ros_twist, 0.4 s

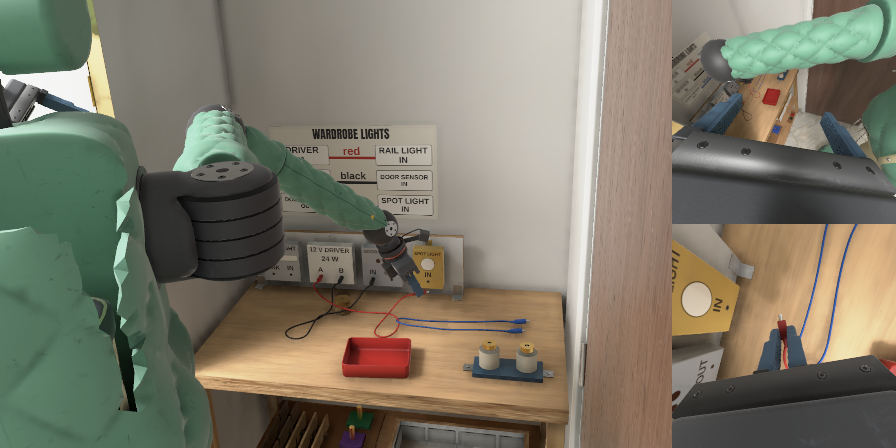R 812 -651 77, 5 -43 -90, -99 -12 0, 10. L 444 15 644, 4 -87 -50, -94 13 -32, 110. Base. Camera -747 -283 893, 93 -10 -36, -14 -99 -7

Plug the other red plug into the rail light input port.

right_twist: {linear: {x: 0.100, y: 0.208, z: 0.007}, angular: {x: -0.01, y: 0.01, z: 0.55}}
right_gripper: {position: 0.000}
left_twist: {linear: {x: 0.002, y: 0.002, z: 0.000}, angular: {x: 0.00, y: 0.00, z: 0.00}}
left_gripper: {position: 0.110}
cmd_vel: {linear: {x: 0.000, y: 0.000}, angular: {z: 0.000}}
